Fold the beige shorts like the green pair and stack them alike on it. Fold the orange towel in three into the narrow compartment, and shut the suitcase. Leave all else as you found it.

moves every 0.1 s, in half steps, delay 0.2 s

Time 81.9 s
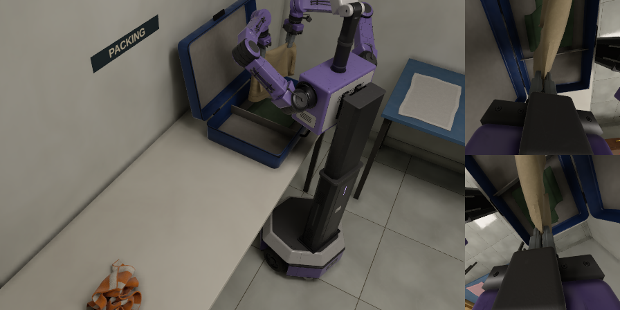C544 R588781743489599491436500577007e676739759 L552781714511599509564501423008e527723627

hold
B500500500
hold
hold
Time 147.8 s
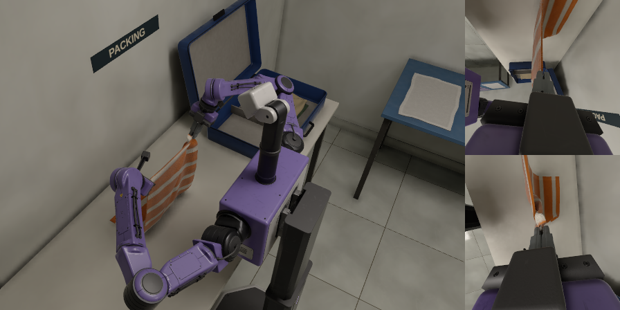C544 R478778558463591481416475547005e564755613 L444778497513576564415475547002e461749382

R549548475491500482500 L548548472492502485500
R550548473491500482500 L548548472492500485500
R549548475491500482500 L548548472490500484500
R549548475492500483500 L548548474490500484500
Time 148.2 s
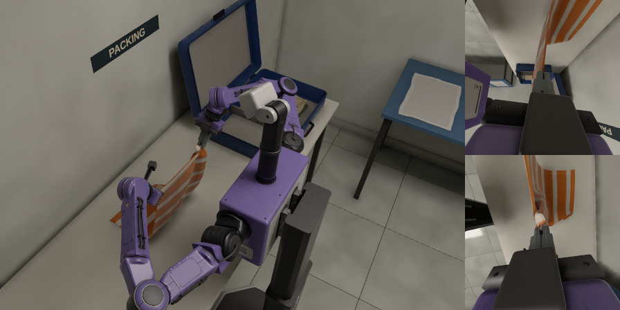C544 R488787553472593476413487548005e569758613 L454787491521578559413487548002e463759378

R541552479492500485500 L539552478492500485500
R529558485493500486500 L527558484492500485500
R520562490493500486500 L518562489493500488500
R517562492493500488500e502526501 L515564492493500488500
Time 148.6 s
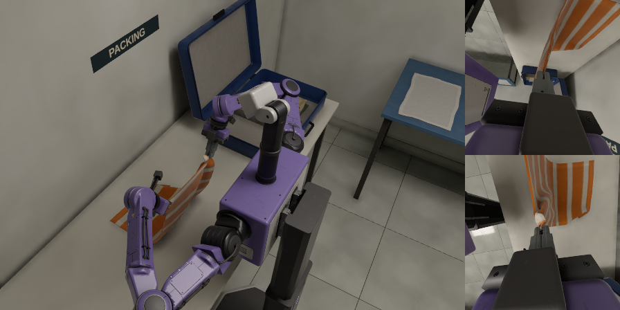C544 R496796548481594471413497549005e572761614 L461796487528578555412497548002e465765376

R517564492493500488500e502526501 L515564492493500488500
R517564492493500488500e501530503 L518564491493500488500
R517562492493500486500 L518562489493500488500
R518562491493500486500 L517562488493500488500
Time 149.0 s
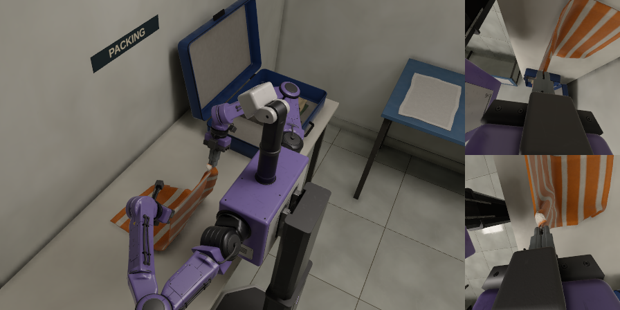C544 R499807547488594467413505549005e573765614 L464807486534578552413506548002e465768375

R518562491494500489500 L516564490493500488500
R517560492494500489500 L513560491494500489500
R513542495 L510542493494500493500
hold
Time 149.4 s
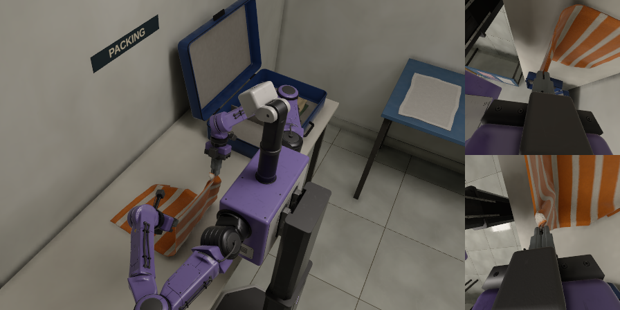C544 R501817545494593464413513548005e572768614 L467816484539578549413513548002e465768375

hold
hold
hold
hold
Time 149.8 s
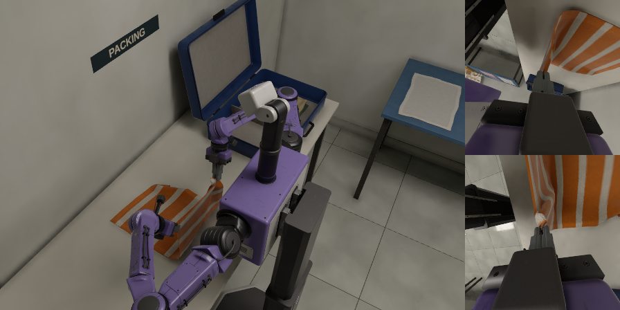C544 R503822545497593463414516548005e573770614 L468822483541578547414517548002e464768376

hold
hold
hold
hold
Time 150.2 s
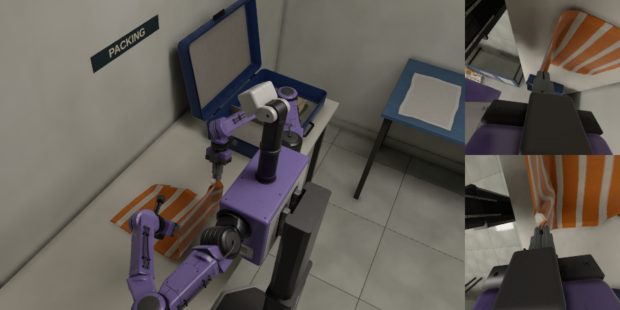C544 R503822545497593463414516548005e573770614 L468822483541578547414517548002e464768376

hold
hold
hold
hold
hold
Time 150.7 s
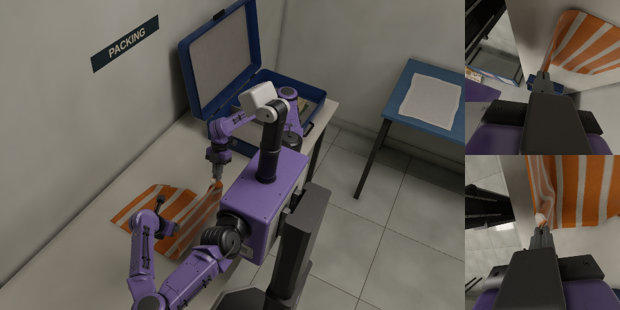C544 R503822545497593463414516548005e572770614 L468822483541578547414517548002e464768376

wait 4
R500518500499500497500 L498520499499502497500
R501538498497500496500 L498538499
R501554498498502495500 L496554500499504497500
R501558498497502496500 L493556501499504497500
R501556498497504496500 L494558499
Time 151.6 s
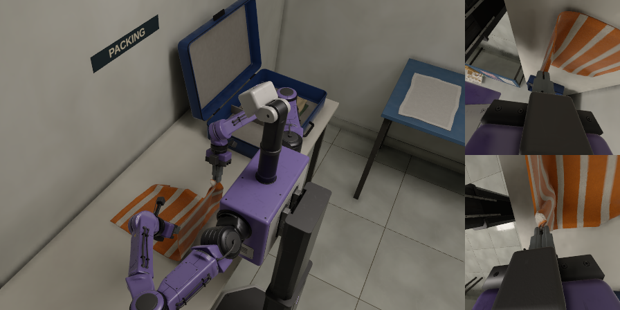C544 R503826544498592462414518548005e572770614 L468826483543577547414518548002e463766377

R501556498 L494558499496502498500
R501556498499504497500 L496556500498504499500
R500556500500502496500 L493556501496504498500
R491552505498502495500e483522499 L486552507497502496500
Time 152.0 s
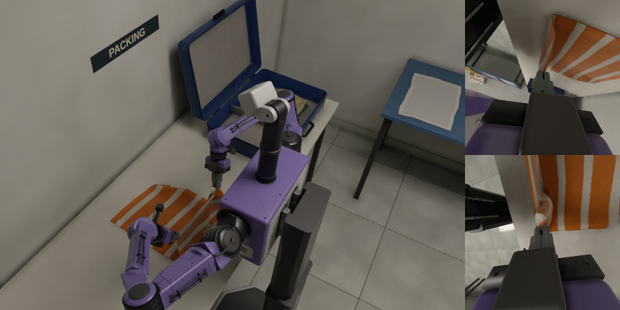C544 R503837544499592461415520549005e571774614 L467837483545577545416520550002e457762383

R480548510498502495500e478524499 L475548510497502496500
R473544516497502496500 L468544516
R470542517497502496500 L467542518499502497500
R472542518497502496500 L467542518497502496500
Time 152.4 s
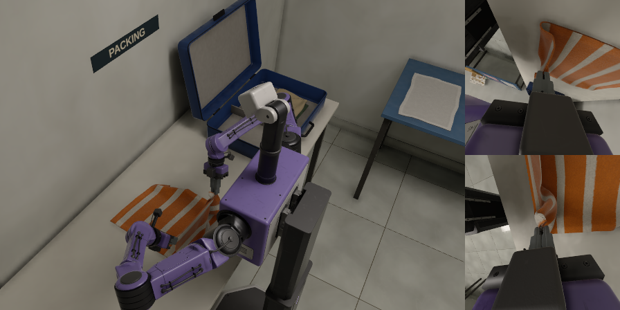C544 R500846545501591460417523550005e567778614 L463846485547577543417522551002e451760390

R472544518 L467542518
R472544518499502497500 L467544518497500496500
R470542517497502496500 L467544520497500496500
R469540519 L467540520
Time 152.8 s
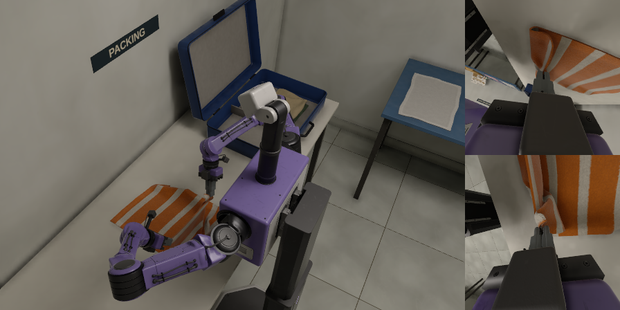C544 R495853548502591458417525551005e563781614 L458853488549576542418525552002e445761399

R469538519499502497500 L465538519
R469536519 L465536519500502500500
R471534520e477522492 L465536519
R469534519 L467536520
